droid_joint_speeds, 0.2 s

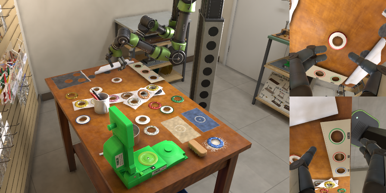R joints -50 -4 125 -12 -83 -164, 350 63 85, -1 -1 -100, -86 -52 1, 112, tips 0 -65 146, 12 64 147, -12 64 147. L joints 12 0 120 28 -91 141, 483 256 85, -1 0 -100, 82 -58 -1, 48, tips 0 33 129, 12 -32 131, -12 -32 131. Torso joints 602. Base. Camera 304 1769 827, 0 -85 -53, -100 -1 1

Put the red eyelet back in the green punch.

[0.00, -0.01, 0.00, 0.00, 0.01, 0.00, 0.11, 0.000, 0.000, 0.000, 0.000, 0.000, 0.000, 0.000, 0.000, 0.000, 0.00, -0.01, 0.00, 0.00, 0.01, 0.00, 0.62, 0.000, 0.000, 0.000, 0.000, 0.000, 0.000, 0.000, 0.000, 0.000, 0.004, 0.000, 0.000, 0.00]
